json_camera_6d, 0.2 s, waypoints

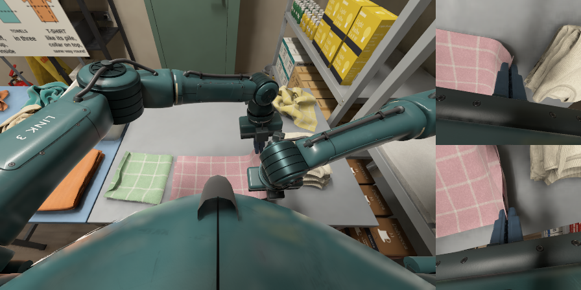R 136 112 483, 14 39 91, 99 -8 -11, 3. L 130 13 560, 14 69 72, 99 -9 -10, 2. Base. Head 0 53. Camera 1347, 0 -61 -79
{"right": {"position": [0.136, 0.112, 0.483], "rotation": [-0.028, -0.916, 0.400, 0.990, -0.080, -0.114], "gripper": 0.003}, "left": {"position": [0.130, 0.013, 0.560], "rotation": [0.005, -0.722, 0.691, 0.991, -0.091, -0.103], "gripper": 0.002}, "base": [0.000, 0.000, 0.000], "head": [0.000, 0.919]}

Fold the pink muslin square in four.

{"right": {"position": [0.115, 0.102, 0.469], "rotation": [-0.032, -0.912, 0.409, 0.988, -0.092, -0.127], "gripper": 0.000}, "left": {"position": [0.110, 0.003, 0.547], "rotation": [0.016, -0.710, 0.704, 0.988, -0.097, -0.120], "gripper": 0.001}, "base": [0.000, 0.000, 0.000], "head": [0.000, 0.918]}
